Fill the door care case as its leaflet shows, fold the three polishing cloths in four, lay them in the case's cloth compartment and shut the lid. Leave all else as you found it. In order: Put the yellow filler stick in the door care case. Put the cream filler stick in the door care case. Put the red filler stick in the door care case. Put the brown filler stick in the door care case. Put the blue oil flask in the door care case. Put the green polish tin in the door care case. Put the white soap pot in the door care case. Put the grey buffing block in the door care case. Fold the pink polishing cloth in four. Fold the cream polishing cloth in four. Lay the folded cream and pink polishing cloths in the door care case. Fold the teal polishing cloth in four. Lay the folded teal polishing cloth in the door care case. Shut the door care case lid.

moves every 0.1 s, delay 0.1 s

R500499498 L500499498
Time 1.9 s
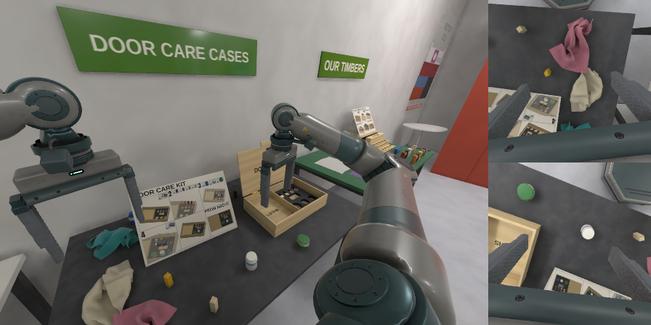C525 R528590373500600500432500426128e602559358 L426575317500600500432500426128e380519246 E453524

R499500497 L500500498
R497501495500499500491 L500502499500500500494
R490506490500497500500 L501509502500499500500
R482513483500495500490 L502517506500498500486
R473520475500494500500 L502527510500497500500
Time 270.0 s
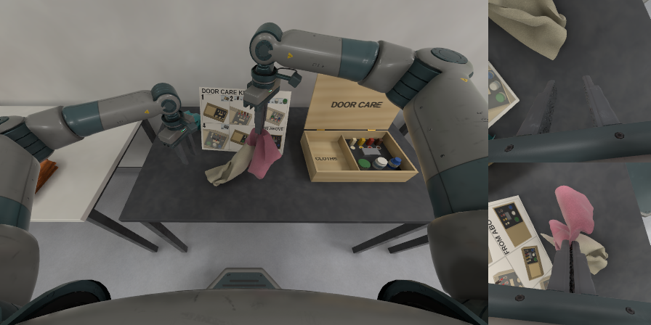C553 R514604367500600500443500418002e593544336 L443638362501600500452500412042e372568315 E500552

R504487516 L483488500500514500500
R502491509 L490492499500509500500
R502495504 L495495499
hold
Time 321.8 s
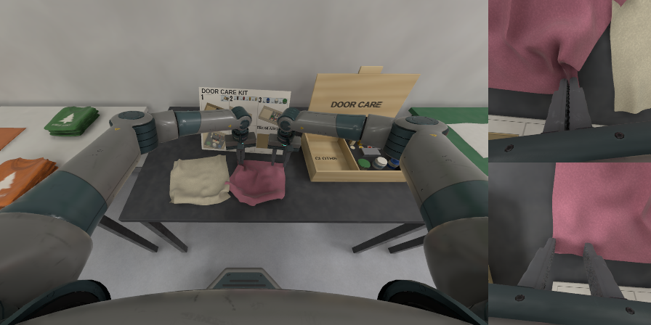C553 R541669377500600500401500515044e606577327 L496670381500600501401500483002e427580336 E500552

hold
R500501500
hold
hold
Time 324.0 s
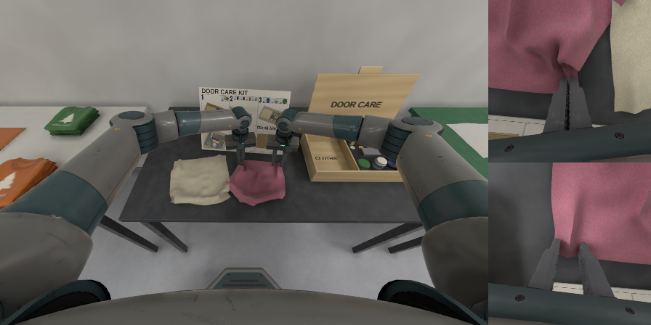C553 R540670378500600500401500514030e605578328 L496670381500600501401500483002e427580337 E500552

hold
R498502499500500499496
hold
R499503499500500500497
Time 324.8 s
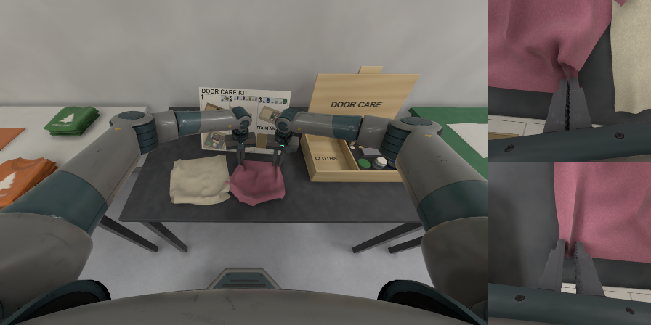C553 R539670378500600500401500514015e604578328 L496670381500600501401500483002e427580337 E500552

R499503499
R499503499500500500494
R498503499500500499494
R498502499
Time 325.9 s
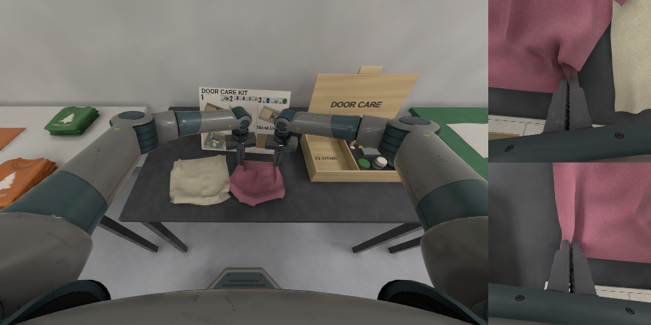C553 R539670378500600501401500514003e604578328 L496670381500600501401500483002e427580337 E500552

R499498498e497498500 L500498498e503498500
R499491498e497491501 L500490498e503491500
R499481499e498482501 L500480498e502482500
R500470499e499475501 L499470498e501475501
R500468498e498474501 L499469498e502474500
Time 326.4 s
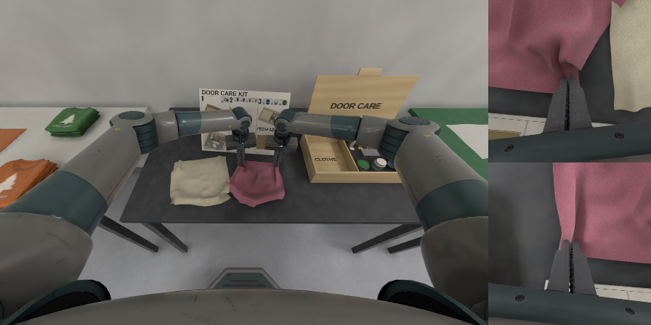C553 R538671377500600500401500514003e604578327 L496670380500600500401500483002e427580336 E500552

R500469498e498473501 L499469499e503474500
R499472499e497474501 L499472499e504475500
R500472500e497474501 L499472500e503474500
R499472500e497475501 L499473499e503474500
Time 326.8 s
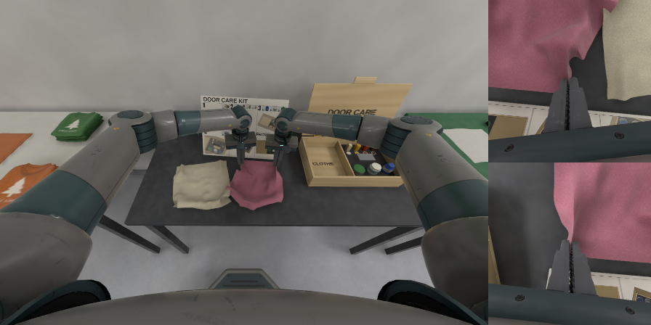C553 R539669377500600500401500514003e604578328 L496669381500600500401500483002e426580336 E500552

R500475499e496476501 L499475499e504476500
R500482498e495481501 L500482499e505482499
hold
hold
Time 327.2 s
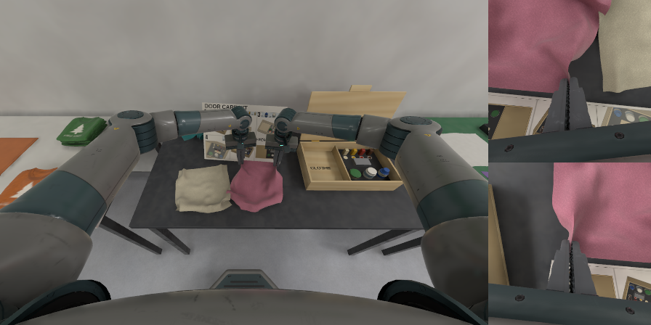C553 R539670377500600500401500514003e604578328 L496670381500600500401500483002e426580336 E500552

hold
hold
R499498499 L499498498
hold
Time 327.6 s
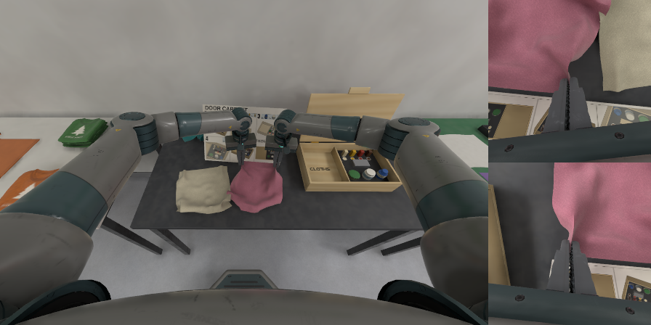C553 R539671377500600500401500514003e604579327 L496671380500600500401500483002e427581336 E500552

hold
R499497498 L499497498
R500494496 L499494496500501500500
R500487491501498500500 L499487490501503500500
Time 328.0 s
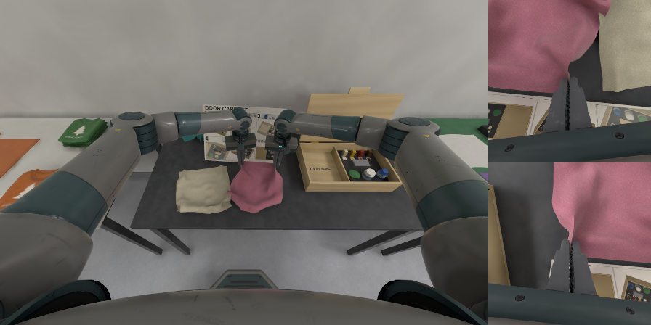C553 R539671377500600500401500514003e604579328 L496671380500600500401500483002e426581336 E500552

R500478485502497500500 L499479484502505500500
R499470480503496500500 L499470478502507500500
R499465477503496499500 L499465474502508500500
R498463475503495499500 L499463472502509500500
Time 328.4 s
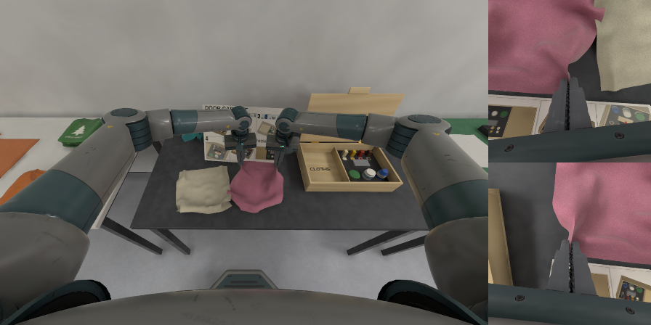C553 R539665373500600502401500511003e608575326 L496665376500600503401500488002e422577336 E500552

R499463475502495500500 L499463471502509500500
R499463474502496500500 L499463471502508500500
R499464473502496500500 L499463470502507500500
R499465470502497500500 L499465468502505500500
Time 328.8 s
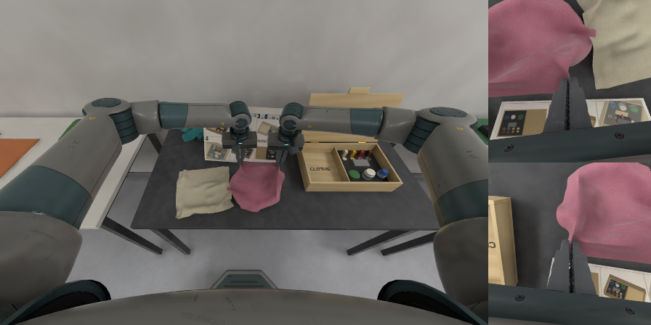C553 R538653365500600506400500506003e614569325 L496653367500600506400500498002e416570336 E500552

R499467469502497500500 L499467467502502501500
R499468468502498499500 L499468465502500501500
R498469467502499499500 L498469465502499500500
R498469467502499500500 L498469465502499500500
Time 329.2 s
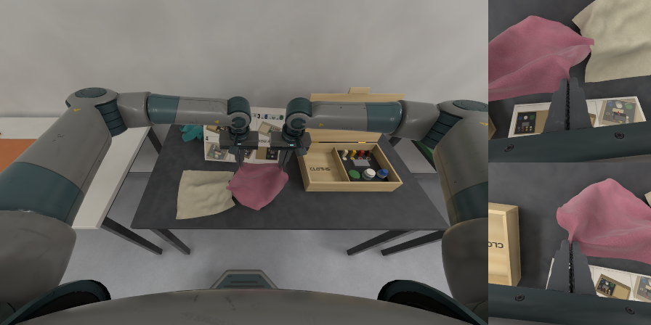C553 R538641355500600509400500502003e618564323 L496641356500600509400500502002e412564337 E500552

R498470467502499500500 L498470465502499500500
R499471469502498500500 L499471467502499500500
R499474472502499500500 L499474470502499500500
R499480479501499500500 L499480478
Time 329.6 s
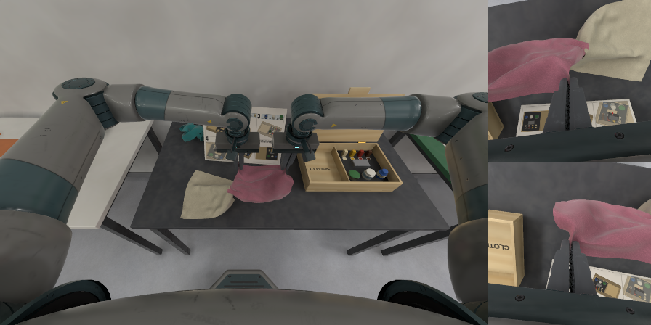C553 R538631345500599513400500501003e621559322 L495631345500599512400500500002e411558337 E500552

R499487487 L499487485
R499494493 L499493492500500500500
hold
hold
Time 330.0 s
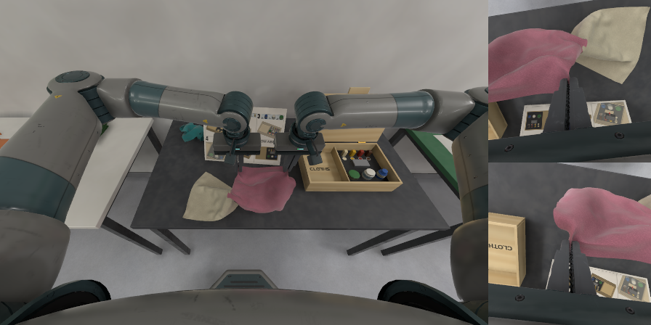C553 R538626340500599514400500500003e622556321 L495626339500599514400500499002e411555337 E500552

hold
hold
hold
R499499498
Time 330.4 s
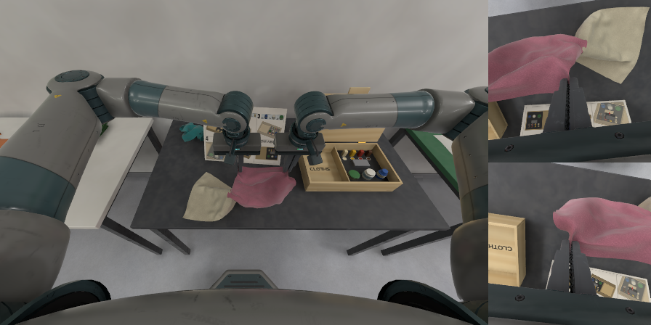C553 R538626339500599514400500500003e622556321 L495626339500599514400500500002e411555337 E500552

R498499498
hold
hold
hold
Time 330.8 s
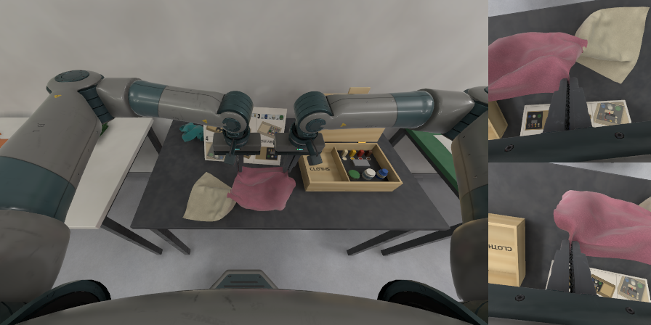C553 R537626339500599514400500500003e621556321 L495626339500599514400500500002e411555337 E500552

hold
hold
hold
hold
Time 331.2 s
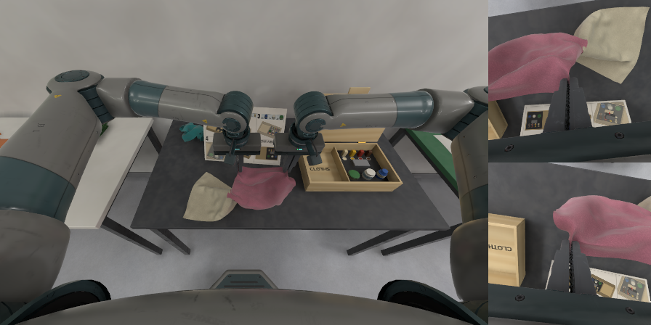C553 R537626339500599514400500500003e621556322 L495626339500599514400500500002e411555337 E500552

hold
hold
hold
hold
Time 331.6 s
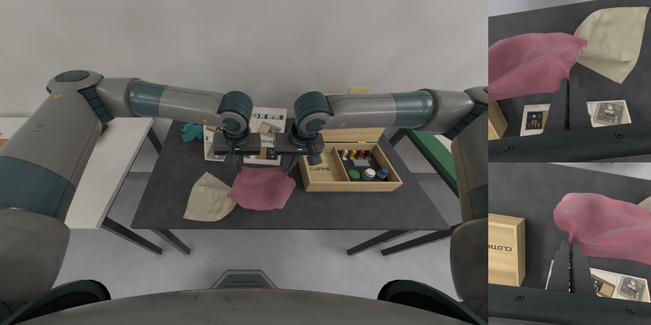C553 R537626339500599514400500500003e621556322 L495626339500599514400500500002e411555337 E500552

hold
hold
hold
hold
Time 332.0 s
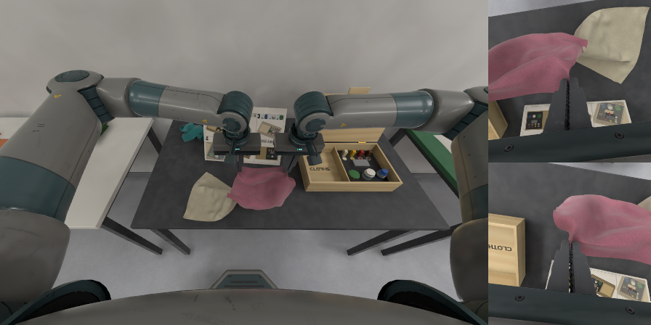C553 R537626339500599514400500500003e621556322 L495626339500599514400500500002e411555337 E500552

hold
hold
hold
hold
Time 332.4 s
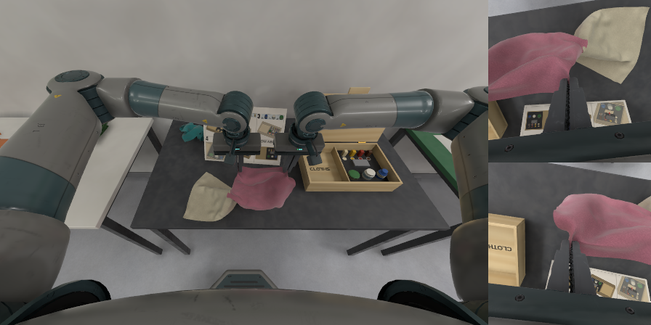C553 R537626339500599514400500500003e621556322 L495626339500599514400500500002e411555337 E500552

hold
hold
hold
hold
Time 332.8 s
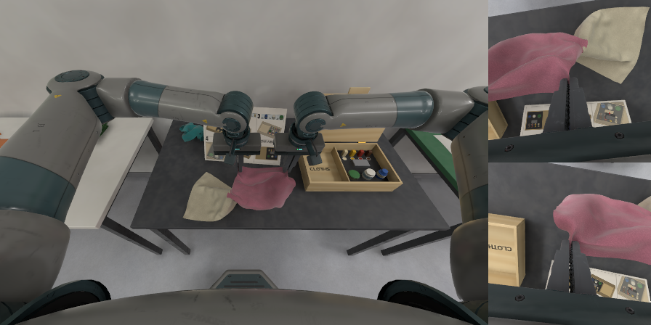C553 R537626339500599514400500500003e621556322 L495626339500599514400500500002e411555337 E500552

hold
hold
R500499498 L500500498
R502500496 L501500496
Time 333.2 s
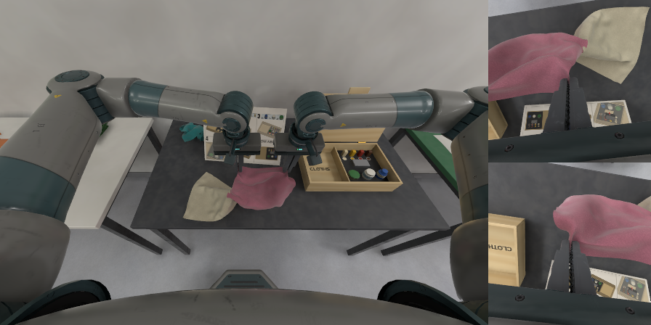C553 R537626339500599514400500500003e621556321 L495626339500599514400500500002e411555337 E500552

R504501492 L504502492499500500500
R507503488498500499500 L507503488498500500500
R510504484 L509505484497501500500
R511505483497500500500 L510506483497501500500
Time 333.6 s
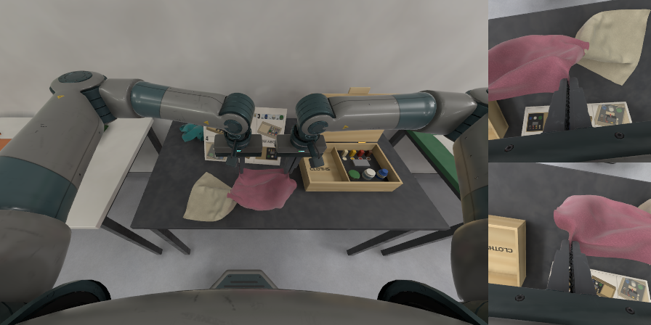C553 R539627337500599513400500500003e623556321 L496627337500599513400500499002e413556337 E500552

R511509486497500500500e510503492 L510509486497501500500
R511513491497500500500 L511513490497500500500
R511518497497500500500 L510519497497500500500
R511522503497500500500 L510523503497500500500
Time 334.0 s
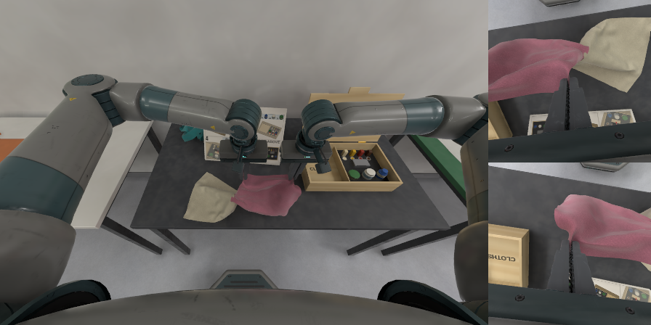C553 R542629333500600510400500500003e626557318 L500629333500600509400500500002e416558339 E500552

R510525508497500500500 L509525508
R509526511 L509526511498500499500
R508525515498500499500 L508526516
R506525519 L506526520498500499500
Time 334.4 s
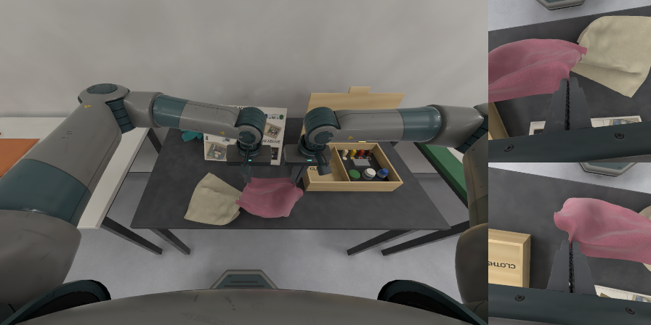C553 R546637335500600506400500500003e629561315 L503638335499600506400499500002e420564338 E500552

R505525524498500500500 L505525524
R505525527 L504525526498500500500
R505525528498500500500 L505525527
R505524528 L505525528499500500500
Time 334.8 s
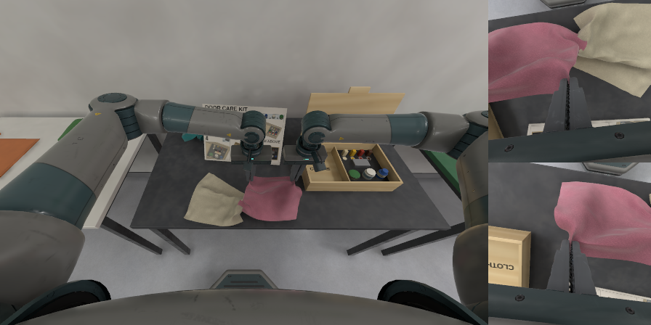C553 R548646343500600503400500500003e628566315 L506647343500600503400500500002e422569338 E500552

R505524528499500500500 L505524528499500500500
R504524527499500500500 L504524528
R504522528 L504522528499501499500
R503520529e487506508 L502521529
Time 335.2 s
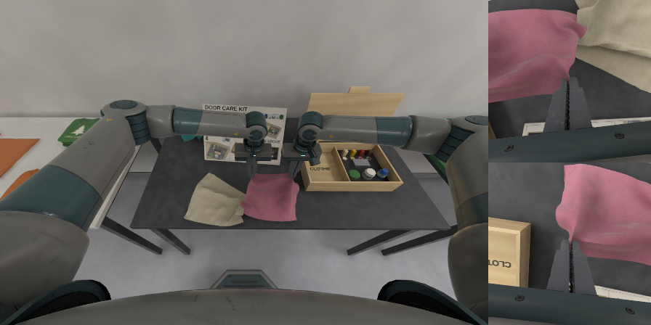C553 R550655353500600501400500500003e625570317 L508655353499600501400499500002e426574338 E500552

R502518531500500500500 L502518531
R501515532 L501516532
R501514533 L500514533501500500500
R500513533 L500514533
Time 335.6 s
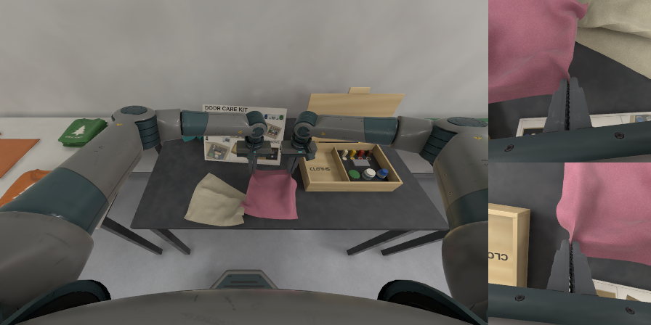C553 R551663363500600500400500500003e621572319 L509663363500600499400500501002e430577337 E500552

R500513533 L500513533
R500513532 L500513532
R500512531 L500512531
R500511528 L500511528
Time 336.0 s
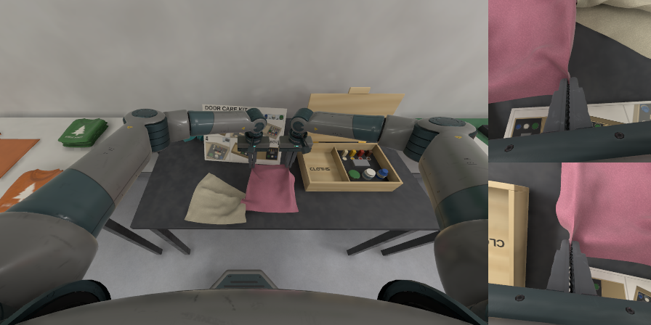C553 R552668375500600500400500500003e614575323 L509668375500600499400500500002e436580337 E500552

R500507521 L500507520
R500504513 L499504512
L499501505
hold
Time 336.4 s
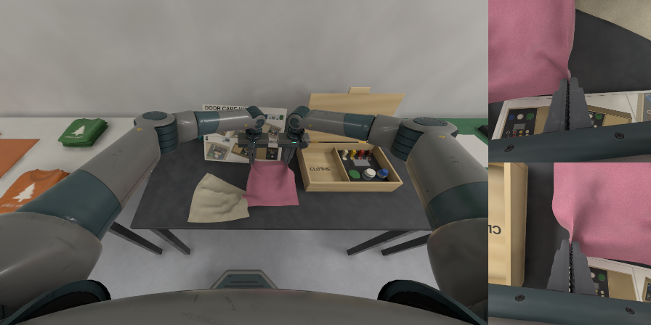C553 R552671383500600500400500500003e609577325 L509671383500600500400500500002e441581336 E500552

hold
hold
hold
R499498498501499500500 L499499498501500500500
R499497496502499500500 L499497495
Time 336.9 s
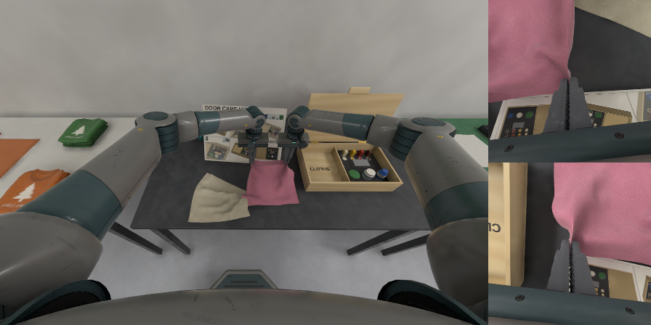C553 R552671383500600500400500500003e609577325 L509672383500600500400500500002e441581336 E500552

R497495491504498501500 L497495489504499500500
R496493485505498502500 L496492482506498500500
R495491480507497502500 L495491477508497500500
R496491478509497502500 L495490474510497500500
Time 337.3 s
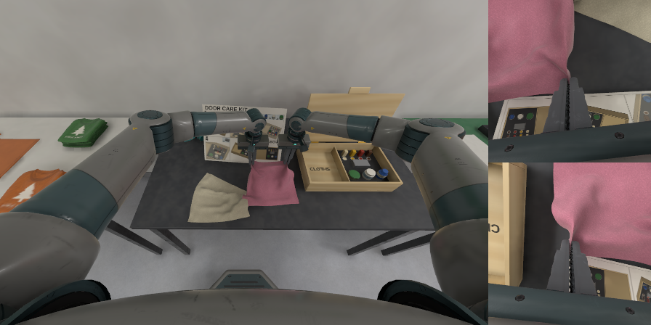C553 R551670380499600505400499498003e612577323 L509670380499600506400499499002e438580337 E500552

R496494477510497503500 L496493473511497500500
R496499477510497504500 L497498473511498500500
R497502477510497504500 L498502474511498500500
R497505478510497504500 L498505474511498500500
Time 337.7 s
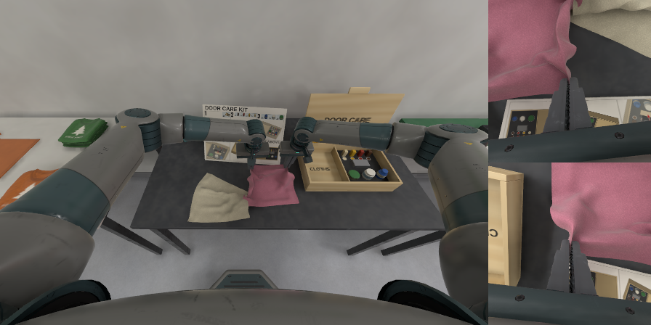C553 R550669373495598517400496494003e621576318 L508669371499598519400500495002e430579337 E500552

R498505478510497504500 L498506475512498501500
R498506478511497504500 L498507475512498501500
R498508478511497504500 L499508476512498501500
R499511478510498504500 L499511477511499501500
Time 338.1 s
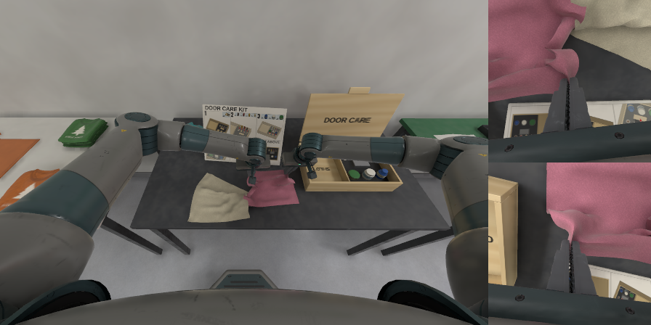C553 R550671366490595529401492490003e628579311 L507671363497595532400500493002e428581336 E500552

R499514479510498504500 L500514478511500500500
R500516479509498504500 L500516479511500501500
R500516479509498504500 L501516479511500500500
R501516480509499503500 L501516480511500501500
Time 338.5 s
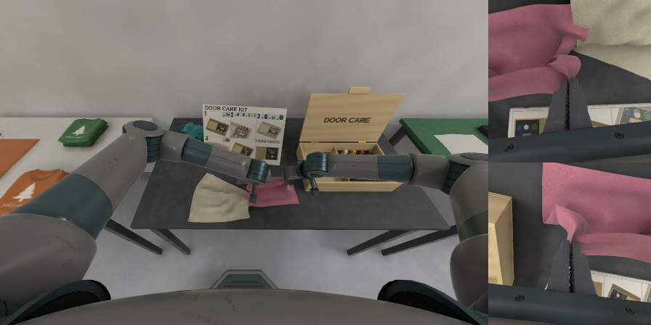C553 R550676360485591539401489487003e633585304 L508676356496590544400500492002e430587335 E500552

R500516481509499503500 L501515481510500501500
R500515482508499503500 L501515482509500501500
R500514484507499503500 L501515484508500500500
R498513486507499502500 L500514486507500500500
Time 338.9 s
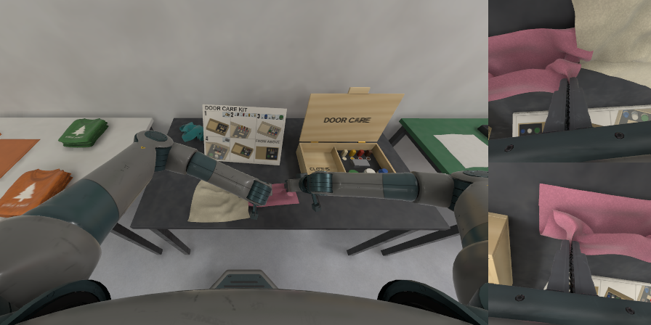C553 R551682354481586547402487485003e637592296 L508682350495584554400499492002e433594332 E500552

R493510489506498503500e502529474 L500511488506500500500
R492508491e500542463 L499509491505500500500
R499507493503499501500e499549450 L500507493
R506506494503501500500e498545450 L500505494503500500500
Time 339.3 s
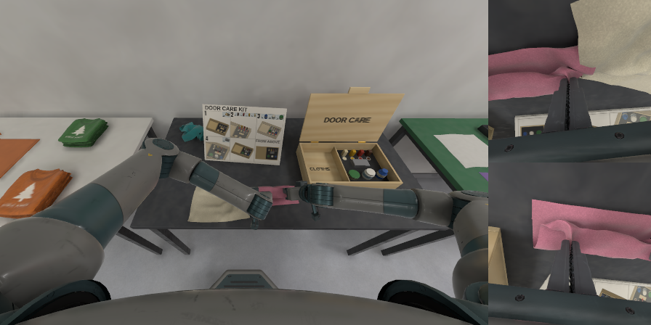C553 R549685350478583552403485482003e638601287 L508685347495580560400500492002e436599330 E500552

R507504495e497535458 L500503495
R505502496e496524472
L499501498
R500500499
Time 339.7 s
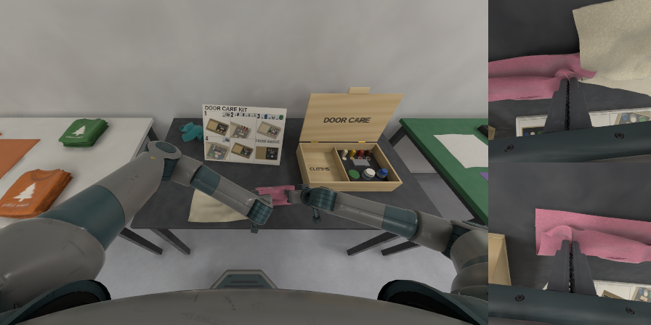C553 R551687349478582553403486483003e638613273 L508687346495579561400500492002e437602329 E500552

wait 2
L499499499
hold
R499497499 L499497499
R499495500499500499500 L499495500498500500500
